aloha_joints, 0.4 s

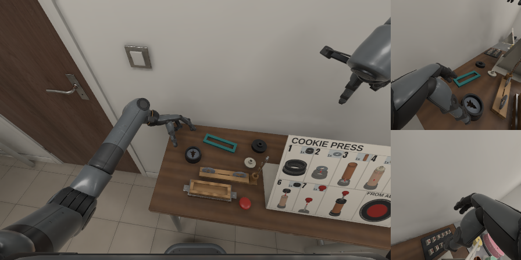R joints 124 105 -122 117 -128 83 -86, 512 -450 379, 16 -25 -95, 50 -81 30, 80, tips 16 -2 124, 28 95 125, 6 95 125, -13 40 67. L joints 24 18 -17 80 73 -72 -11, 557 49 93, -43 -51 -74, -76 65 -1, 92, tips 17 7 124, 29 -101 125, 6 -101 125, -13 -40 67. Torso joints 802. Base. Head 0 53. Camera 125 -1 699, 61 0 -79, 0 -100 0
[0.423, 0.319, -0.299, 1.395, 1.274, -1.260, -0.188, 0.96, 0.017, 0.007, 0.124, 0.029, -0.101, 0.125, 0.006, -0.101, 0.125, -0.013, -0.040, 0.067, 2.156, 1.839, -2.124, 2.047, -2.235, 1.448, -1.507, 0.83, 0.016, -0.002, 0.124, 0.028, 0.095, 0.125, 0.006, 0.095, 0.125, -0.013, 0.040, 0.067, 0.802, 0.000, 0.000, 0.000, 0.001, 0.919]

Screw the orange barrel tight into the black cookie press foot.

[0.423, 0.319, -0.300, 1.393, 1.273, -1.259, -0.189, 0.96, 0.017, 0.008, 0.124, 0.029, -0.101, 0.124, 0.006, -0.102, 0.125, -0.013, -0.040, 0.067, 2.186, 2.093, -2.152, 1.949, -2.246, 1.394, -1.727, 0.83, 0.017, -0.002, 0.124, 0.028, 0.095, 0.125, 0.006, 0.095, 0.125, -0.013, 0.040, 0.067, 0.802, 0.000, 0.000, 0.000, 0.000, 0.918]
